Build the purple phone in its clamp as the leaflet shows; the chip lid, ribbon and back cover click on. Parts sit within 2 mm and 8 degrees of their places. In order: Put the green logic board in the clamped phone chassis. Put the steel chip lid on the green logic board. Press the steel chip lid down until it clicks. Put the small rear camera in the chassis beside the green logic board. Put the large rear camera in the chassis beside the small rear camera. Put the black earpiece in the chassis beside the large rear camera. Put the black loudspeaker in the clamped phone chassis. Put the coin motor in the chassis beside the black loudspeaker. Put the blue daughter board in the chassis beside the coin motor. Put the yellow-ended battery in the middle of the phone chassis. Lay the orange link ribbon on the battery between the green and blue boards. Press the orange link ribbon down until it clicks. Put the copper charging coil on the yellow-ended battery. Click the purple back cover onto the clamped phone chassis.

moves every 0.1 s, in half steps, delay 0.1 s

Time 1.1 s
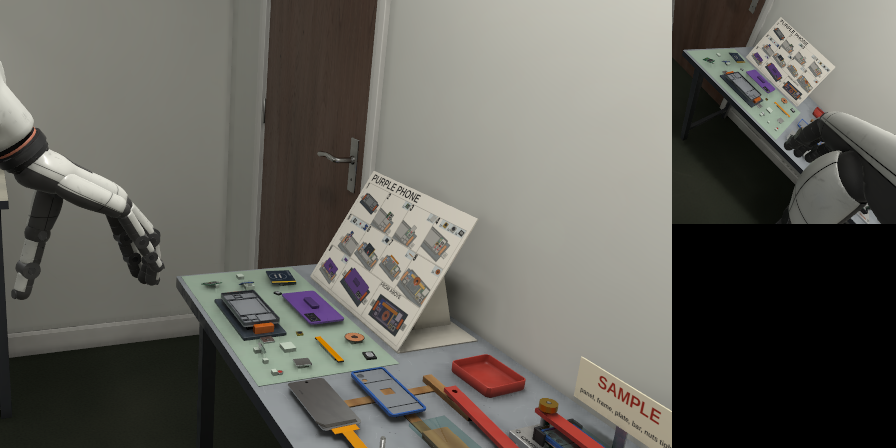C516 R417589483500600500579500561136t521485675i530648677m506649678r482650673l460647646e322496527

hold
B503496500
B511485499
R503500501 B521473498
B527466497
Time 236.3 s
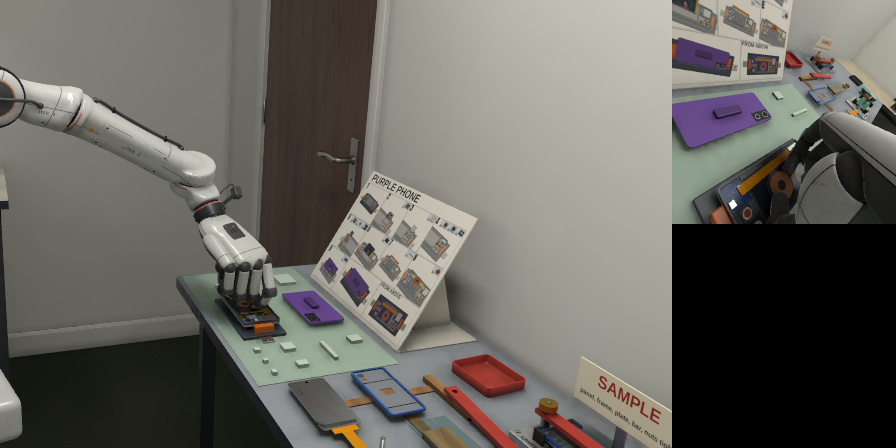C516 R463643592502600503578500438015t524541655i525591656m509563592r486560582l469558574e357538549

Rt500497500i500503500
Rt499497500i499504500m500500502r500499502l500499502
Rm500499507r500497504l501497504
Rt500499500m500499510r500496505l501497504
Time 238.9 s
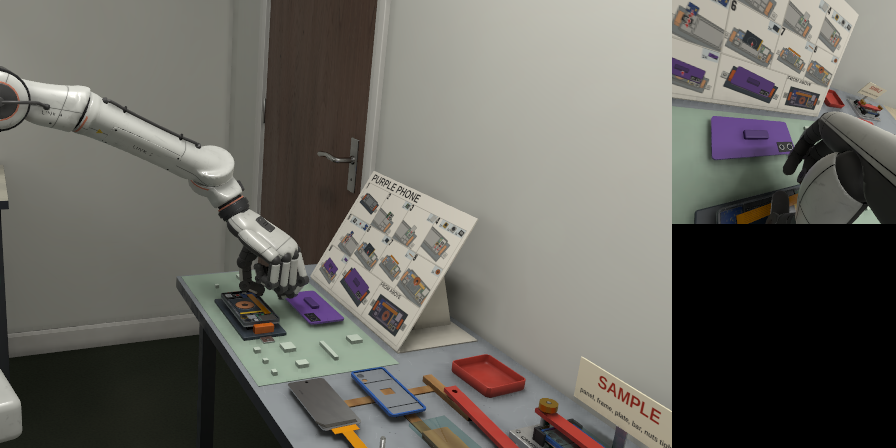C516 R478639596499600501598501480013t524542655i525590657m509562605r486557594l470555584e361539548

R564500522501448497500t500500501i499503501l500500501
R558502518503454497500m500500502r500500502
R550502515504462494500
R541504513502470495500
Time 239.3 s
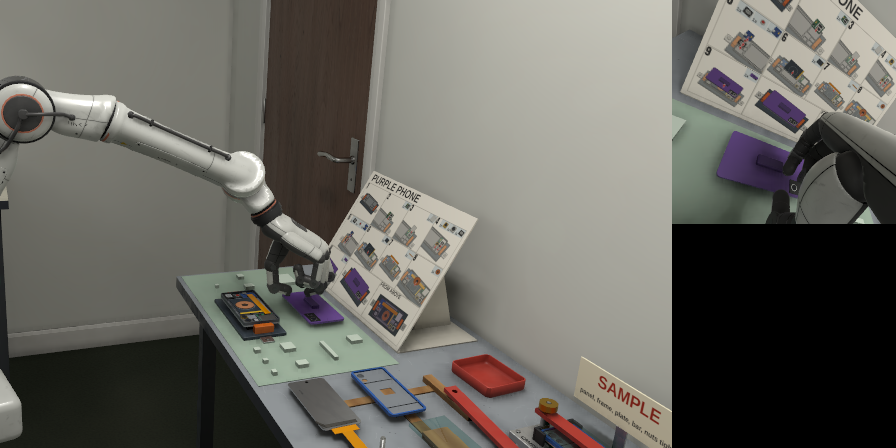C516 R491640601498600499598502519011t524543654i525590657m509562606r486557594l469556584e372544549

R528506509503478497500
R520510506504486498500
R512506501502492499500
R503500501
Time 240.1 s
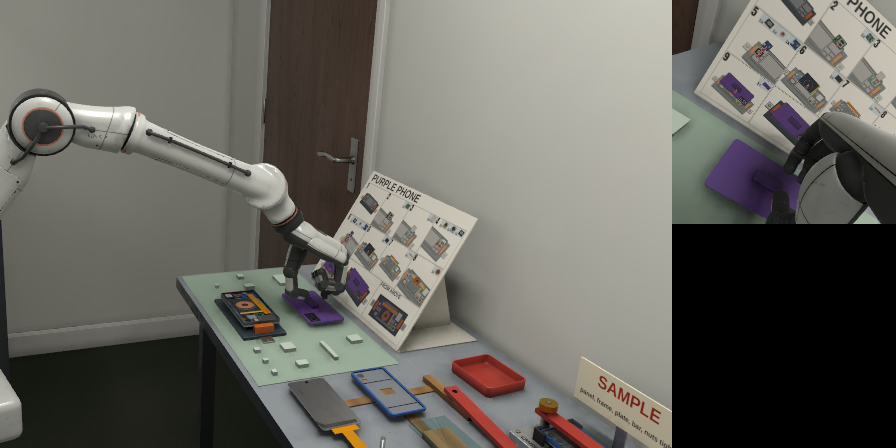C516 R499642604500600500593500537012t524543655i524591657m509562606r486557594l469556584e379548549

R489514525
R490520522
R493518510
R497510503
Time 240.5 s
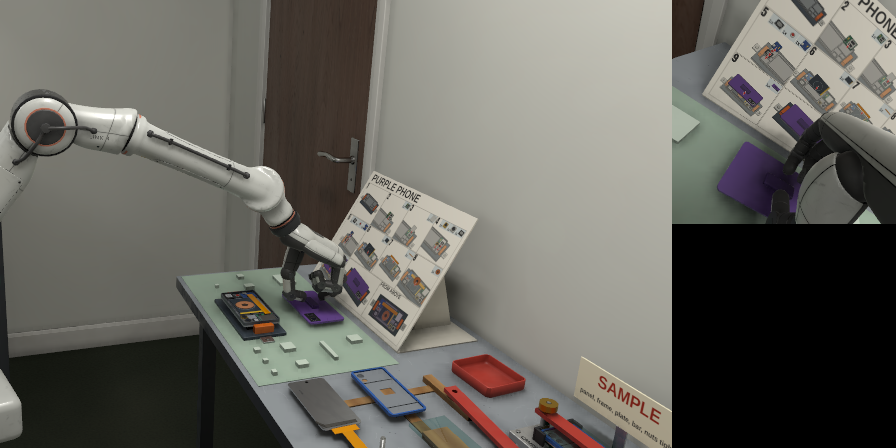C516 R498645607500600500593500537012t524543655i524591657m509562606r486557594l469556584e379549551

R498502501
hold
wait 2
Rt500506500i501495500
hold
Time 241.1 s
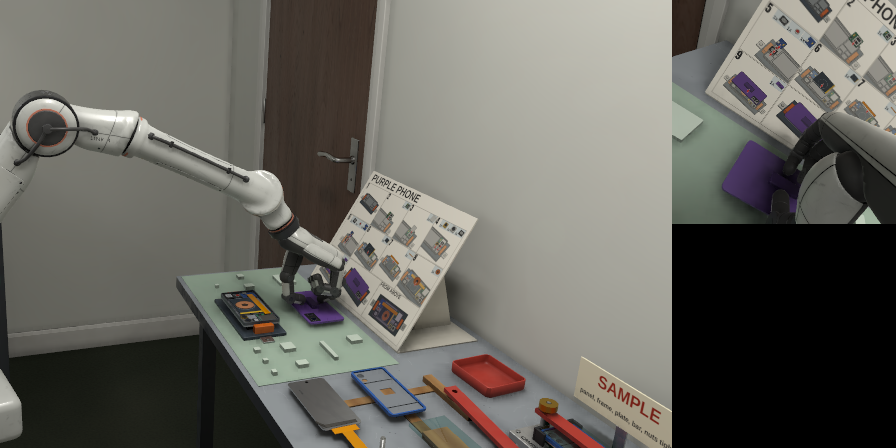C516 R497646608500600500593500537012t524543655i524591657m509562606r486557594l469556584e379549551

Rt500505500i501495500
Ri500495500
Ri500495500
Rt500498499i500499499
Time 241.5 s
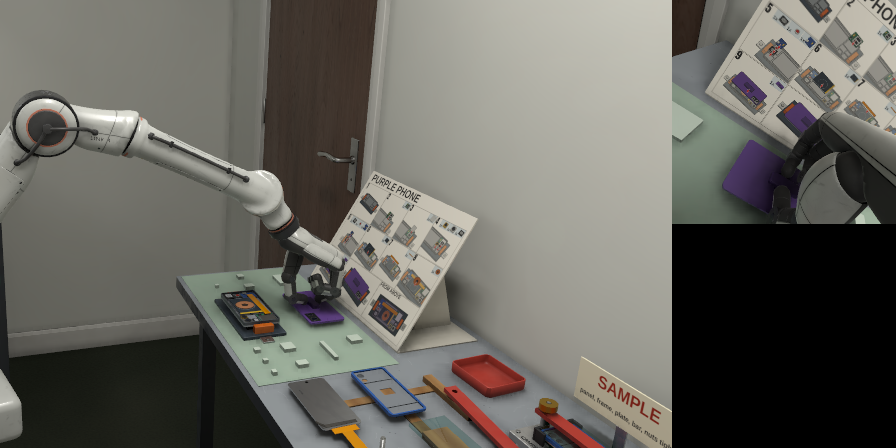C516 R497646608500600500593500537003t524549655i525585657m509562605r486557594l469556584e379549551

Rt500501498i500497498m500500498r500500498l501500498
Rt501505497i501495497m500499495r500500496l501501496
R499496498t501506497r500500496
R499492498t501507498i501494498m500500495r500500496l501501496
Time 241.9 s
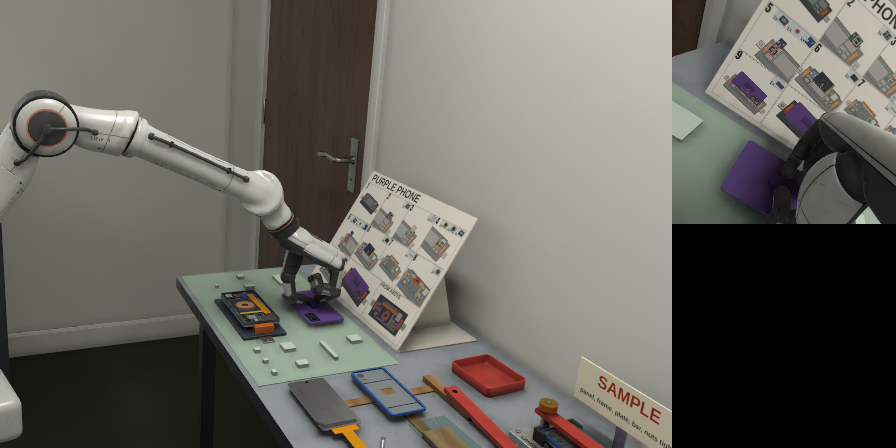C516 R497646608500600500593500537003t524548654i526583656m509561603r486557592l470556582e379549551

R498486501m500500495r500500496l501501497
R498480501i501493497m500500496r500500496l501501497
R497478499t500507498m500500496r500501496l500501497
R499480498m500500496r500501496l500501497
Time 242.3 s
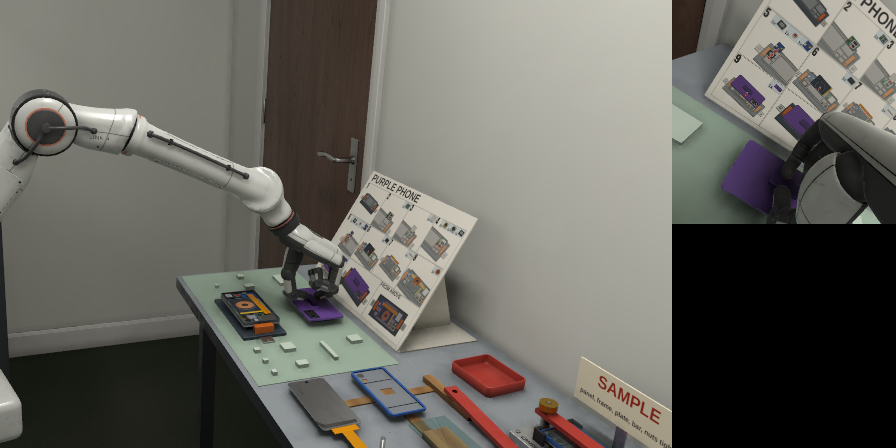C516 R497644608500600500593500537001t525549654i526583657m509561596r486557586l470557578e379548551

R499484498m500500496r499501496l500501497
Rm500501496r499501497l500501497
hold
Rm500502498r500502498
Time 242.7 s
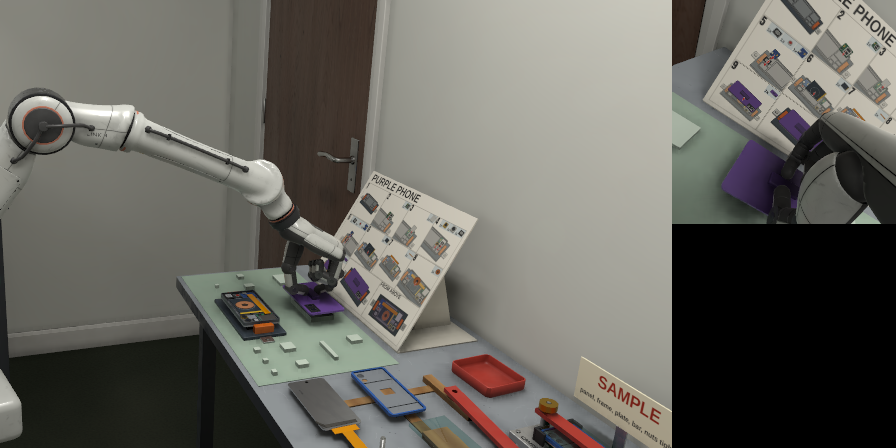C516 R497641608500600500593500537002t525549654i525583657m509561591r486558582l469559574e378548551

hold
hold
R486490493m500501499r499502499l500500499
R469482485
R450476476
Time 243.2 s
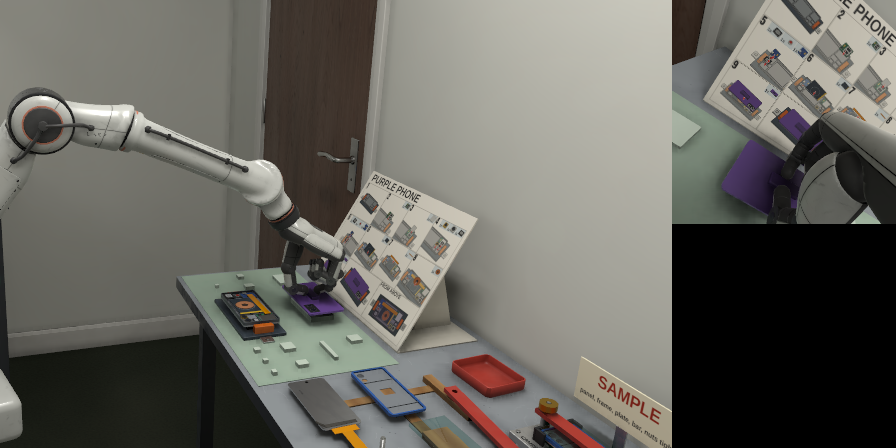C516 R496641607500600500593500537003t525549654i525583657m509564589r486560580l469559573e377547550

R434480470501498502500
R424484466
R418488462
R423496464
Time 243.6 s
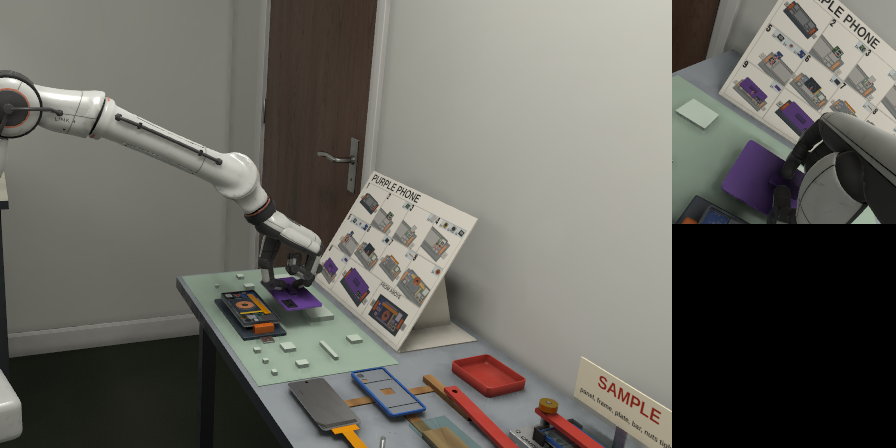C516 R483637601500600501592499538003t525549654i525583657m509564589r485561579l469559572e365540545

R434502468
R447510473
R458514479
R473516488
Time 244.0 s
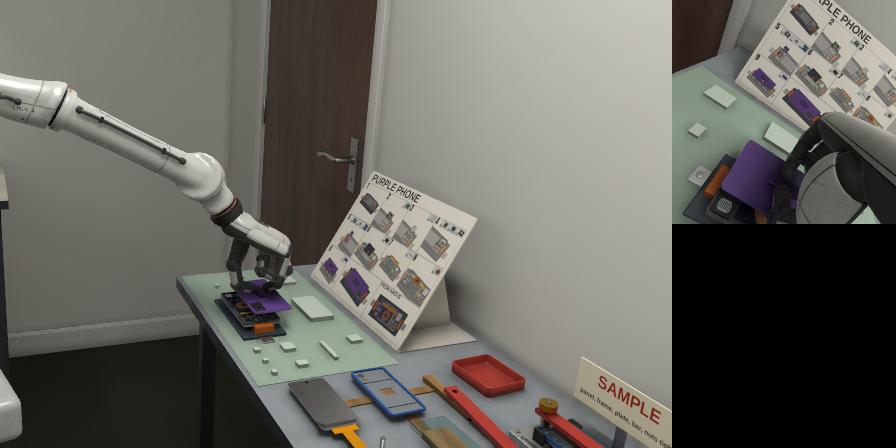C516 R469637595501600501592499538003t525549654i525583657m509564589r485561579l469559572e352536539

R486514493501498502500
R495508498
hold
hold
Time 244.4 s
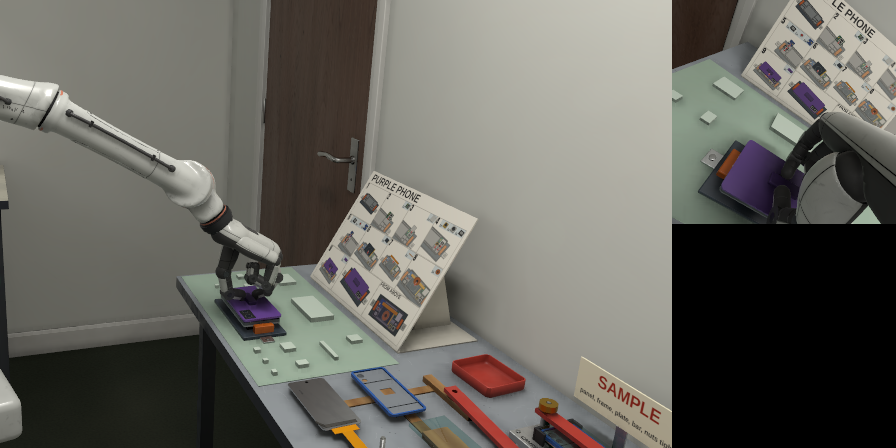C516 R465640593500600501592500539003t525549654i525583657m509564589r485561579l469559572e350535538

hold
hold
R499500498498500501500
R499500498497500499500
hold
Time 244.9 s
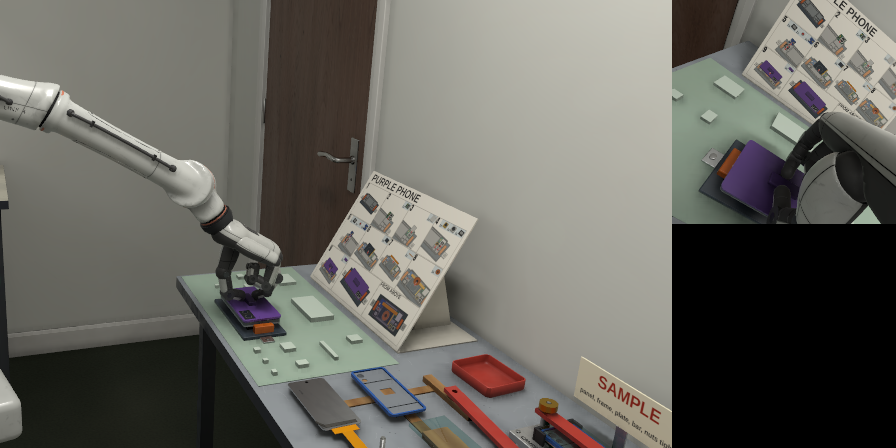C516 R465641593499600500592500539003t525549654i525583657m509564589r485561579l469559572e350535538

hold
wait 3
R500502500
R500504500
R497508499499500498500
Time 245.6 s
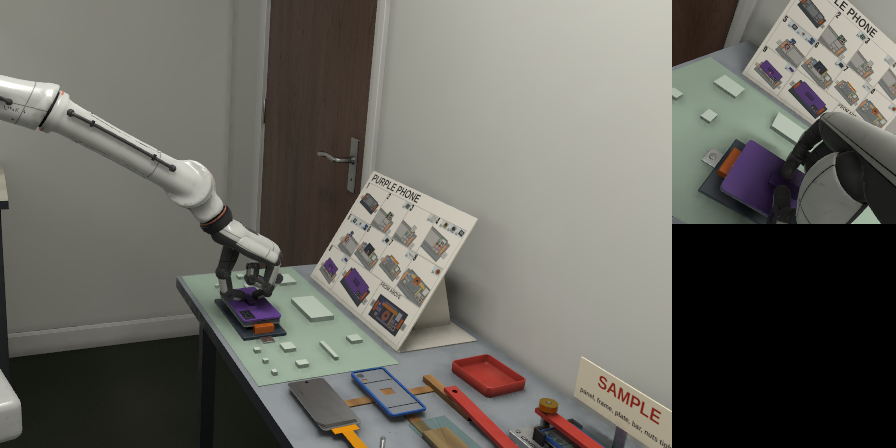C516 R465641593500600500592500539003t525549654i525583657m509564589r485561579l469559572e350535538

R497508499
R497512499
R497520497
R497526497
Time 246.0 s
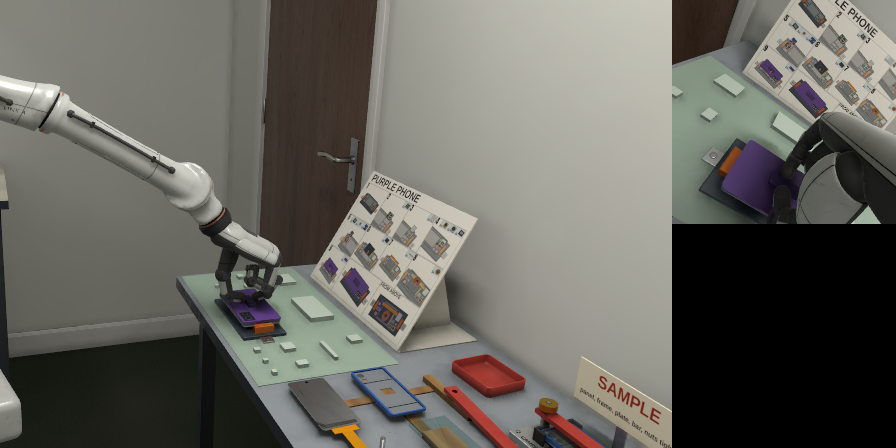C516 R465642593501600500592499539003t524549654i526583656m509564589r485561579l469559572e350535538

R495532498499500503500
R494536496
R494542496
R491548495
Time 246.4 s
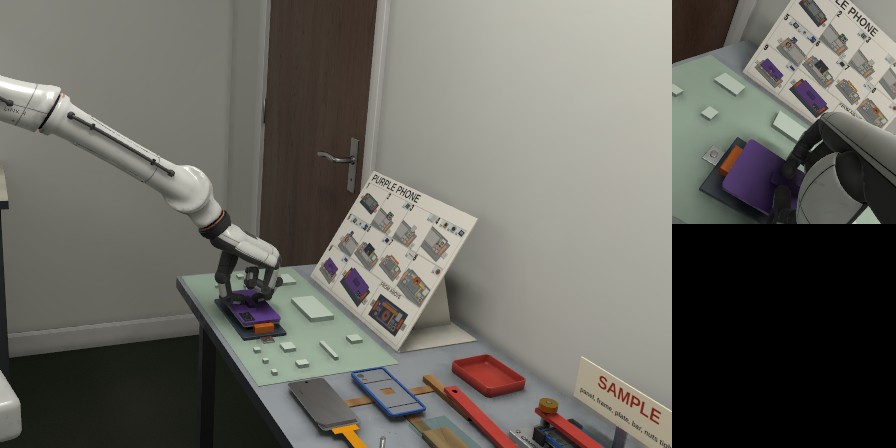C516 R465643593502600500592498539004t524548653i526583654m509564589r485561579l469559572e351535538

R491554495
R491554495
hold
hold
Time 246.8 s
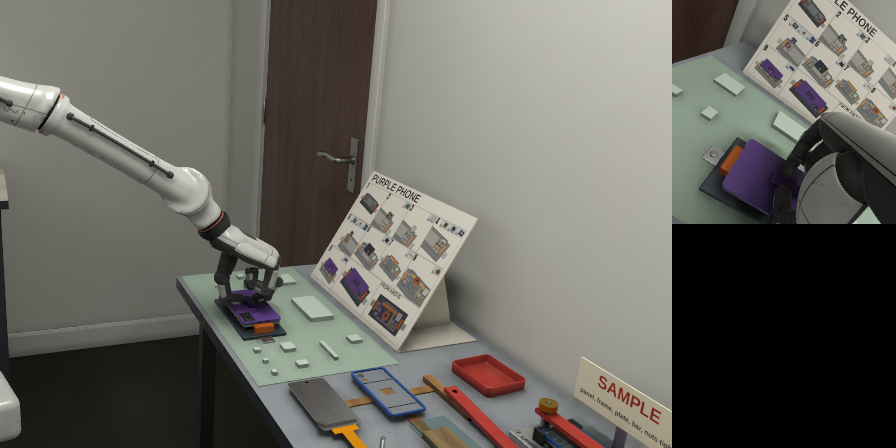C516 R465643593502600501592497539004t524548652i526583653m509564589r485561579l469559572e351535538

R492542497t501507501i501494501
R494530496t500505501i500495501
R495518498t500504501i500496501m500500501l501500501
R497508497i500497501m500499502r500499501
R497500499t500503501i500497501m500499504r500499503l501499503
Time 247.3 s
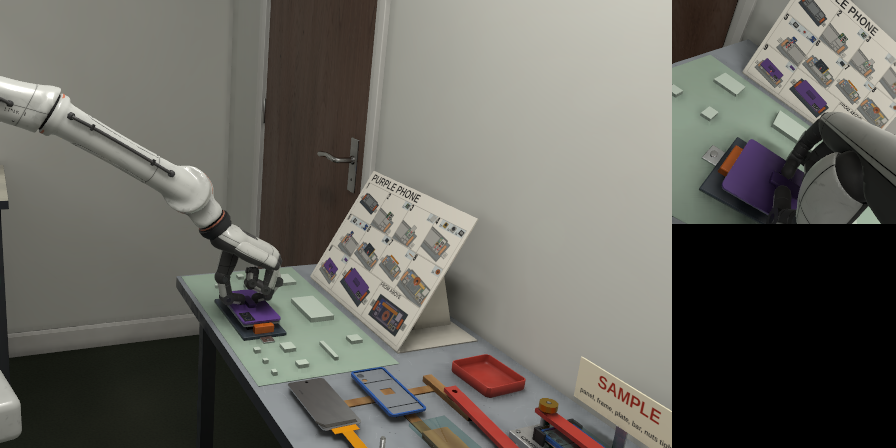C516 R465643593501600500592499539004t524548653i526583654m509564589r485561579l469559572e351535538

R497494499m500499504r500498503
R499492498m500499504r500499503l501499503
R499492498t500502499m500499504r500499503l501499503
R499492498r500499503l501499503
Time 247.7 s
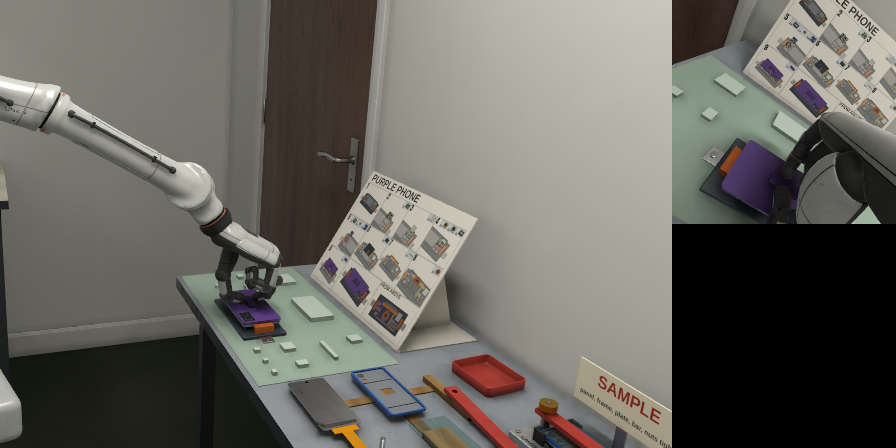C516 R465642593500600500592500539003t524549655i525583657m509563594r485559583l469558575e350535538

Ri500498499m500500503
R500494500r500499502l501500502
Rm500500502l501500501
hold
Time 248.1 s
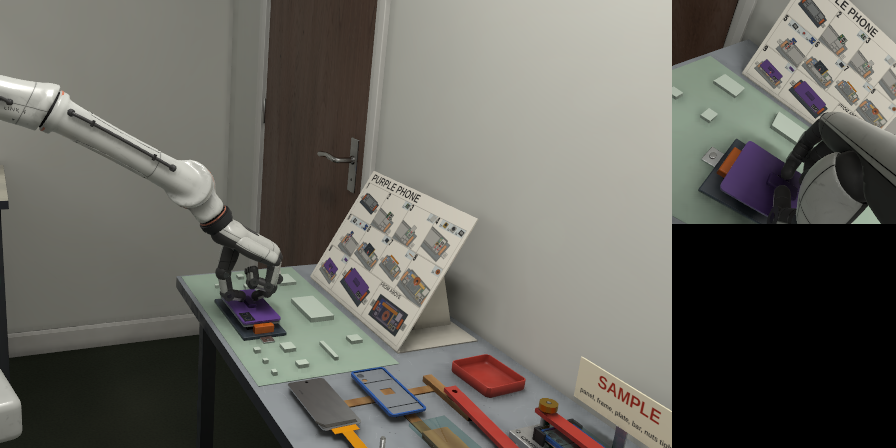C516 R465641593500600499592500539002t524549654i525583657m509562597r486558586l470557578e350535538

Rr500500501
Rm500500501l500500501
Rt500501500
R497498499
hold
Ri500498499
R499498498
hold
Ri500499500
Rt500499500i500501500
Rt500498500i500502500
Rt500497500i500503500
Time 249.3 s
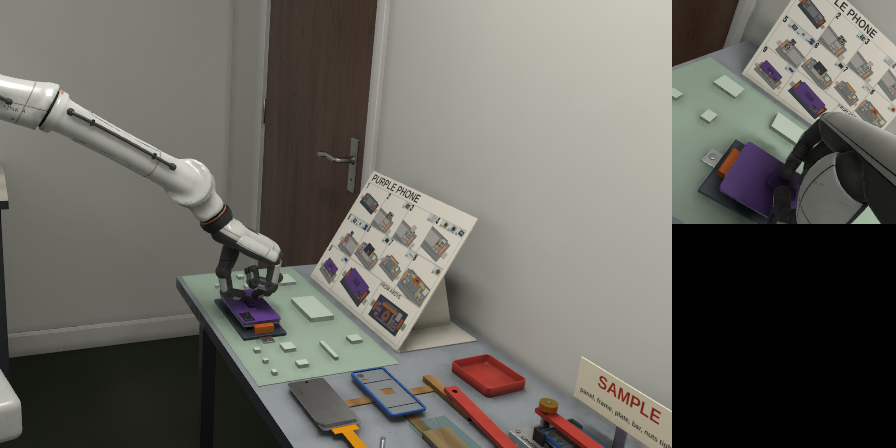C516 R465640593500600499592500539002t524549655i526583657m509562599r486558588l469557580e350535538

Rt500493500i499508500m500500503r500500503l500500502
Rt499488500i498513500l501499503
Rt498485503i497516502m500500503r500500503l501499504
Rt495486511i497515510m499500504r500500503l501500502
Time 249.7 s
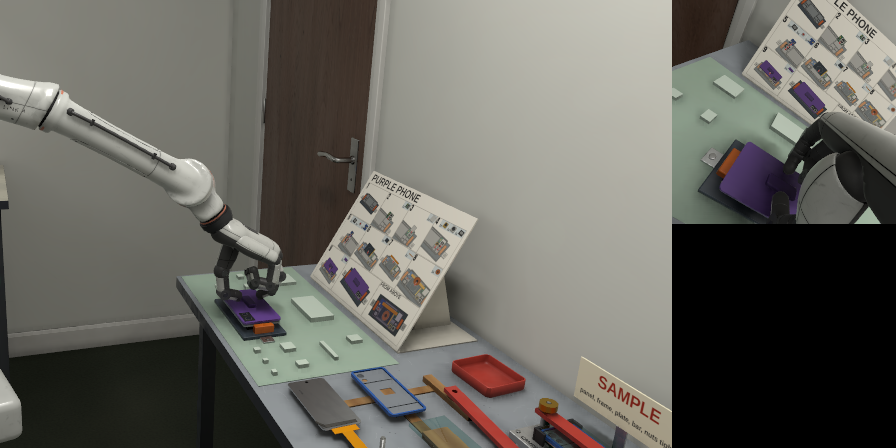C516 R465640593500600499592500539018t524538655i524595657m509562602r486558591l469556582e350535538

Rt497492509r500499502l500500501
Rt497497505l500500501
Rt502498502i499504503r500499501
Rt501498501i499505502
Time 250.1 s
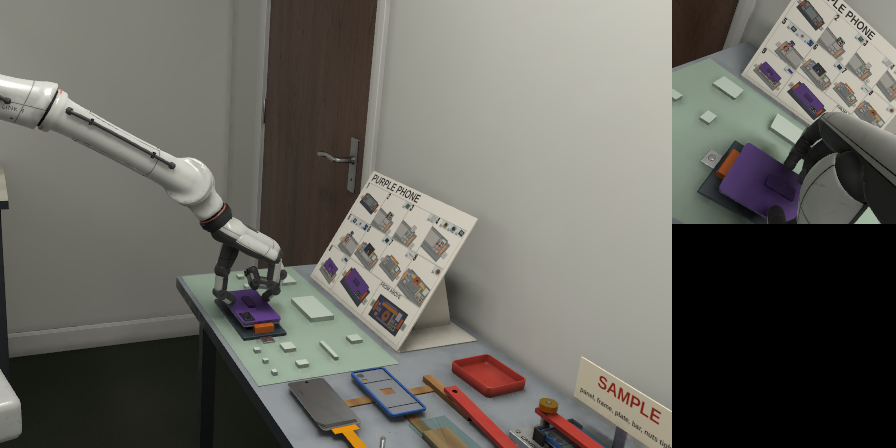C516 R465640593501600500592499539033t520528664i522604666m508561605r486557593l469556584e350535538

Rt499498500i499505502
Rt499497501i499505502
Rt501496501
R497504499i499506502
R499490498t502497500
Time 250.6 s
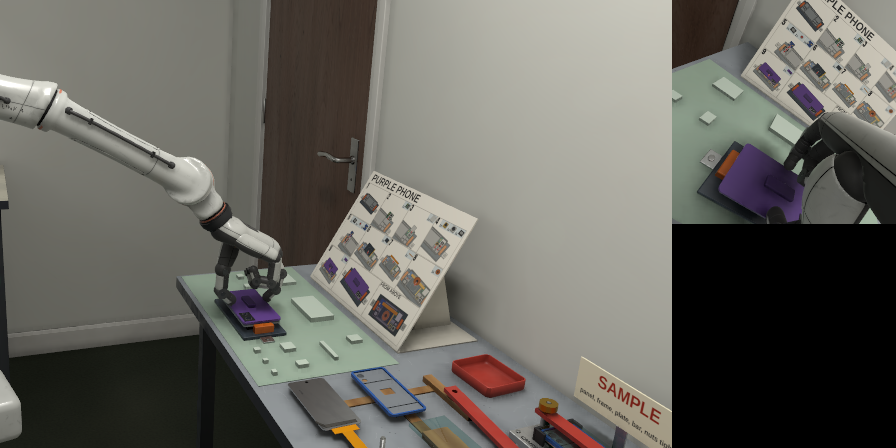C516 R465639593501600500592499539035t520527665i521605667m508562605r486557594l469556585e349535538

R500470496t502498500i500506501
R501440487501500502500t501500500i500501499
R500418476503498501500t500501500i501497499
R503410462505498502500
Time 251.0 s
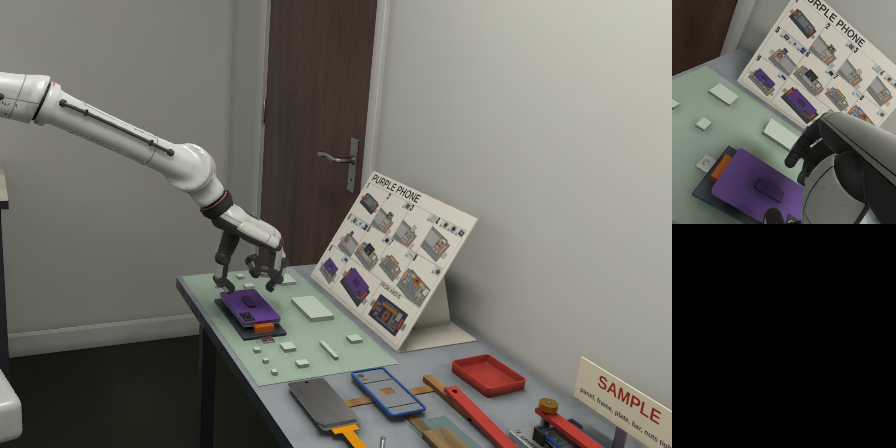C516 R465630591500600500592500539040t522525665i521610668m508562605r486557594l469556585e347535537

R506412454506498504500
R505426452506496504500
R504440455505496502500
R504458463503498503500
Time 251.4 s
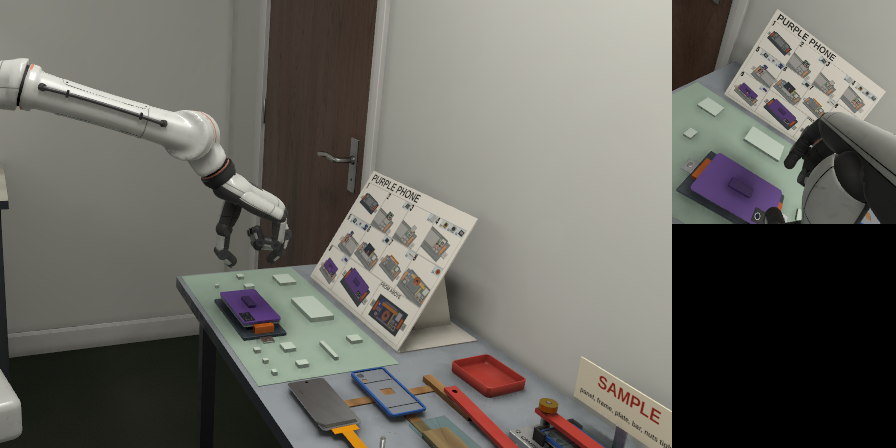C516 R466613582499600504591499541038t522526665i522608667m508562605r486557594l469556585e341534533

R503470472503498503500
R502484484
hold
hold
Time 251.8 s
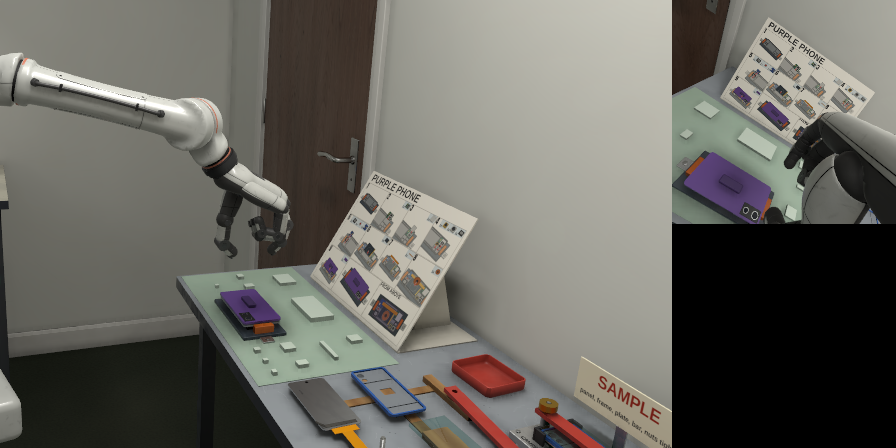C516 R467608577498600507591499542038t522526665i522608667m508562605r486557594l469556585e340534532

hold
hold
hold
hold
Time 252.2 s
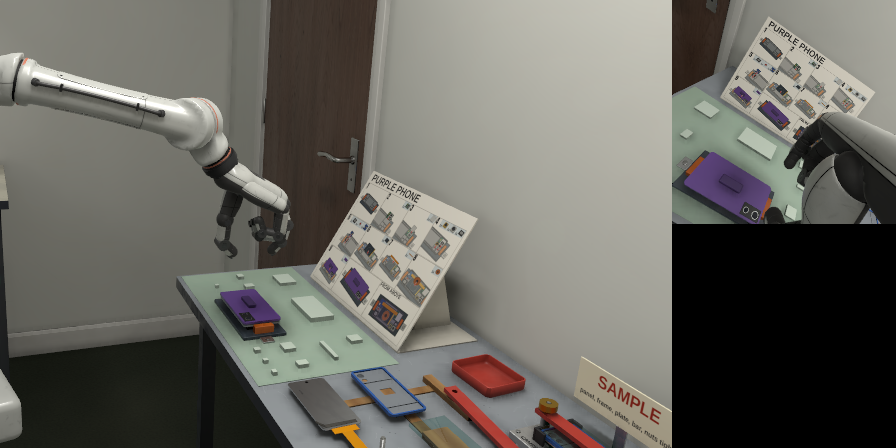C516 R467608577497600506591500542038t522526665i522608667m508562605r486557594l469556585e341534532

hold
hold
hold
hold
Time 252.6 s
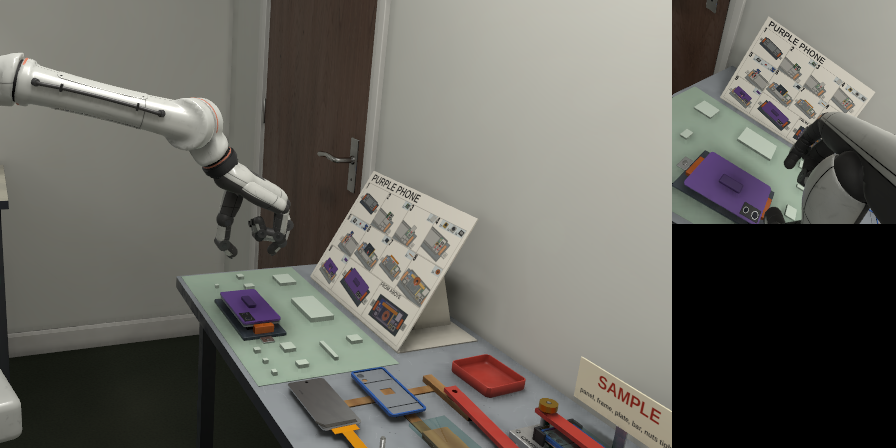C516 R467608577497600506591500542038t522526665i522608667m508562605r486557594l469556585e341534532

done
